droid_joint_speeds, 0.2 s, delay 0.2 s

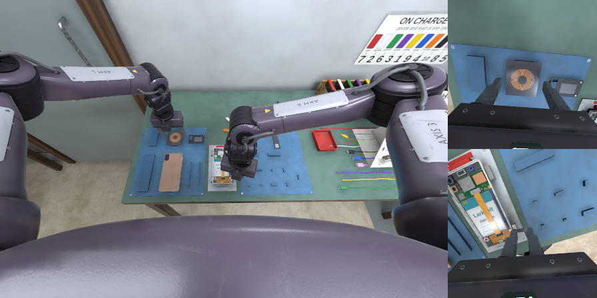R joints 85 21 -111 109 -70 -12 12, 356 -49 48, 0 -1 -100, -26 -97 1, 18. L joints 93 29 -125 75 -58 10 -40, 553 215 37, 0 0 -100, 2 -100 0, 78. Torso joints 769. Base. Head 0 60. Camera 123 1 660, 49 0 -87, 0 -100 0

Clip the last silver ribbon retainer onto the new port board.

[-0.03, -0.26, -0.01, -0.20, -0.01, 0.06, -0.24, 0.91, 0.00, 0.00, 0.00, 0.00, 0.00, 0.00, 0.00, 0.29, 0.000, 0.000, 0.000, 0.00, 0.00, 0.00]
